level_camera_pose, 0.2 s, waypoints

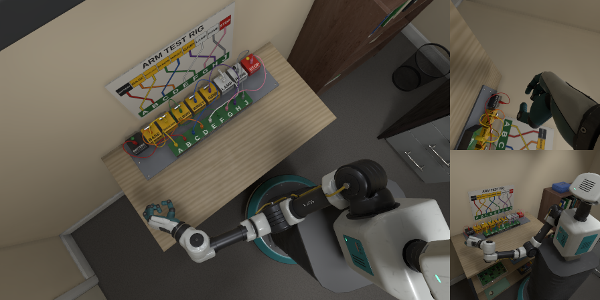R -233 922 -7, -28 44 85, -96 -11 -26, 11, tips 17 29 106, 17 66 108, 6 43 74, -10 40 66, -21 39 59. Base. Camera 1096, 1 98 19, 100 -1 0
R442731248472544585404489474011t500500500i500500500m500500500r500500500l500500500 B500500500

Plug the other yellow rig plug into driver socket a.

Ri500500499r500500499
